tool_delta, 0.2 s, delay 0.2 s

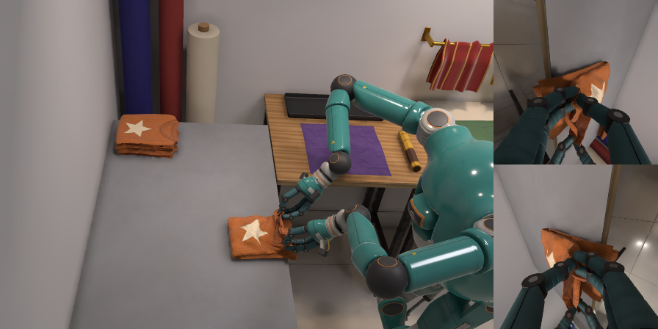R 224 1233 1226, -67 69 -28, 71 71 6, 0, tips 0 -8 146, 12 5 147, -12 5 147. L 234 1233 1098, -71 69 15, -70 -71 -6, 0, tips 0 8 146, 12 -5 147, -12 -5 147. Base. Camera 1290, 6 65 76, 100 -9 0

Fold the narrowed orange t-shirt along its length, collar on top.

R500506503500499499501t500516492i500487494m500488494 L500494502t500484492i500514493m500512494 B500500500
